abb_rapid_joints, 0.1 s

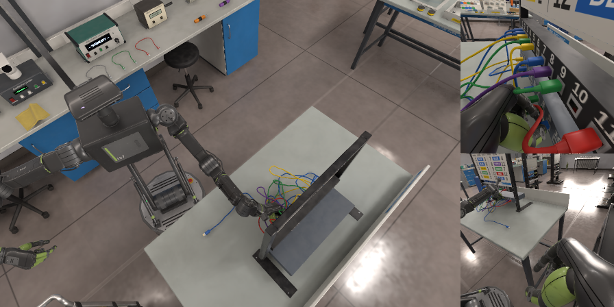R joints -44 82 55 90 -45 88 160, 335 -416 290, -34 54 -77, 85 53 0, 14, tips 15 26 124, 15 68 126, 7 43 74, -10 41 65, -22 39 60. L joints 42 16 0 62 -32 -75 112, 650 492 109, 62 18 -76, 28 -96 0, 0, tips 16 -39 122, 16 -59 124, 7 -44 72, -10 -40 64, -22 -40 57. Torso joints 448. Base. Camera 856 199 1322, -47 18 -87, 45 89 -6
T_ROB_R: MoveAbsJ [-43.8,82.4,54.9,90.1,-45.0,87.7,159.5], vmax, fine, tool0;
T_ROB_R: g_MoveTo 14.0;
T_ROB_R: Set_thumb [14.7,26.2,124.3];
T_ROB_R: Set_index [15.1,67.5,125.9];
T_ROB_R: Set_middle [6.6,42.9,73.6];
T_ROB_R: Set_ring [-9.6,40.7,65.5];
T_ROB_R: Set_little [-21.7,39.2,59.8];
T_ROB_L: MoveAbsJ [41.9,16.2,0.5,62.2,-31.8,-74.7,112.1], vmax, fine, tool0;
T_ROB_L: g_MoveTo 0.0;
T_ROB_L: Set_thumb [16.3,-38.5,121.6];
T_ROB_L: Set_index [15.9,-58.5,124.3];
T_ROB_L: Set_middle [6.6,-43.6,71.9];
T_ROB_L: Set_ring [-9.8,-39.9,64.1];
T_ROB_L: Set_little [-21.5,-39.9,57.4];
Set_torso [447.5];
Set_base [0.0,0.0,0.0];

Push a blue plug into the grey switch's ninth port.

T_ROB_R: MoveAbsJ [-43.7,82.2,55.0,90.2,-45.1,87.8,159.6], vmax, fine, tool0;
T_ROB_R: g_MoveTo 14.1;
T_ROB_R: Set_thumb [14.8,26.0,124.3];
T_ROB_R: Set_index [15.0,67.2,125.8];
T_ROB_R: Set_middle [6.6,43.0,73.8];
T_ROB_R: Set_little [-21.6,39.2,59.9];
T_ROB_L: MoveAbsJ [37.4,17.3,0.4,74.4,-29.5,-81.9,108.7], vmax, fine, tool0;
T_ROB_L: g_MoveTo 7.6;
T_ROB_L: Set_thumb [15.4,-27.6,124.6];
T_ROB_L: Set_index [14.9,-66.5,125.3];
T_ROB_L: Set_middle [6.6,-43.6,73.9];
T_ROB_L: Set_ring [-9.8,-40.2,65.5];
T_ROB_L: Set_little [-21.5,-39.9,58.4];
Set_base [0.0,-0.1,0.0];
